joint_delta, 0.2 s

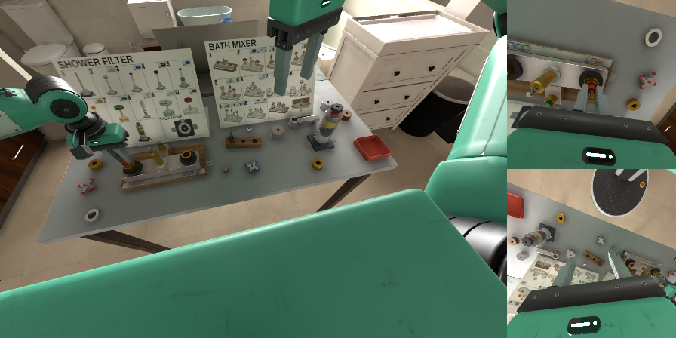R joints 119 44 -80 119 -56 104 -127, 402 -162 351, -1 0 -100, -49 87 0, 65. L joints 110 59 -114 118 94 -80 56, 509 299 103, 1 3 -100, 0 100 3, 15. Torso joints 599. Base. Camera 122 -16 526, 52 -13 -85, -24 -97 0

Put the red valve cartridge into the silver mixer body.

L494499499500495504502485 B500500500
